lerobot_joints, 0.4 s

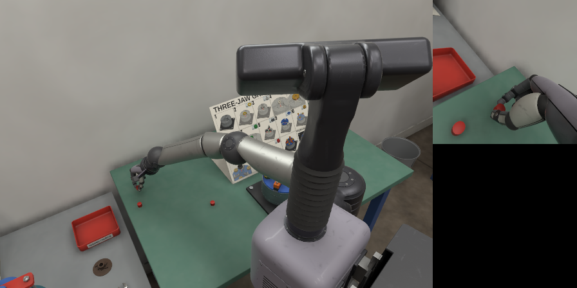R joints 87 3 49 38 -70 -25 42, 694 15 892, 0 25 -97, 100 3 0, 3, tips 12 28 104, 14 51 106, 5 37 55, -8 35 49. Torso joints 834. Base. Camera -88 305 1721, 58 -50 -64, -69 -72 -5
{"j1.pos": 87.4, "j2.pos": 2.8, "j3.pos": 49.1, "j4.pos": 38.2, "j5.pos": -70.0, "j6.pos": -25.1, "j7.pos": 41.6, "grip.pos": 4, "thumb_x.pos": 12.5, "thumb_y.pos": 27.9, "thumb_z.pos": 104.4, "index_x.pos": 13.6, "index_y.pos": 50.6, "index_z.pos": 105.7, "middle_x.pos": 5.2, "middle_y.pos": 37.2, "middle_z.pos": 55.3, "ring_x.pos": -8.3, "ring_y.pos": 34.8, "ring_z.pos": 49.4, "t1.pos": 833.8, "forward.pos": 0.0, "left.pos": 0.0, "turn_left.pos": 0.0}

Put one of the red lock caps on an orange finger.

{"j1.pos": 105.2, "j2.pos": 2.3, "j3.pos": 30.9, "j4.pos": 61.1, "j5.pos": -81.9, "j6.pos": -22.0, "j7.pos": 83.0, "grip.pos": 0, "thumb_x.pos": 13.6, "thumb_y.pos": 33.8, "thumb_z.pos": 102.9, "index_x.pos": 14.3, "index_y.pos": 44.9, "index_z.pos": 104.1, "middle_x.pos": 5.2, "middle_y.pos": 37.1, "middle_z.pos": 55.2, "ring_x.pos": -8.2, "ring_y.pos": 34.8, "ring_z.pos": 49.3, "t1.pos": 834.3, "forward.pos": 0.0, "left.pos": 0.0, "turn_left.pos": 0.0}
